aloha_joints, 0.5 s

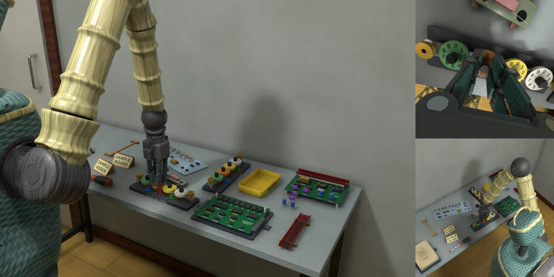R joints 152 3 7 134 -18 -18 29, 529 -184 61, 1 1 -100, -13 -99 -1, 19. Torso joints 547. Base. Camera -483 -908 715, 82 43 -38, 46 -89 0
[2.648, 0.053, 0.118, 2.341, -0.316, -0.318, 0.505, 0.17, 0.547, 0.000, 0.000, 0.000]

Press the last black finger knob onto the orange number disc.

[2.781, 0.093, 0.136, 2.337, -0.293, -0.462, 0.484, 0.65, 0.547, 0.000, 0.000, 0.000]
